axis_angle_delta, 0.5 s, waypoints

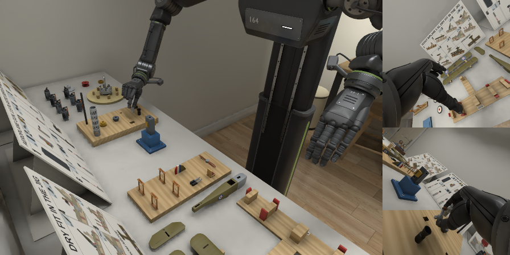R 414 -354 880, 53 31 -79, 64 47 61, 20, tips 12 15 105, 12 58 105, 5 38 54, -8 35 48, -18 35 43. L 395 327 1076, 0 0 -100, -100 0 0, 81, tips 13 10 103, 18 -89 104, 3 -90 105, -11 -90 102, -24 -88 86. Base. Camera 884 454 1384, -59 -60 -54, -73 68 4

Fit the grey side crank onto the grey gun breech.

right position: -1.2 6.4 0.4; rotation: 0.69 -0.05 -0.72 39.6; gripper: 0.4; thumb: 0.0 0.8 -0.1; index: 0.1 -0.9 -0.2; middle: 0.0 0.0 0.0; ring: 0.0 -0.1 0.1; little: 0.0 0.0 0.0
left position: 0.0 0.0 0.0; rotation: -0.01 -1.00 0.03 0.1
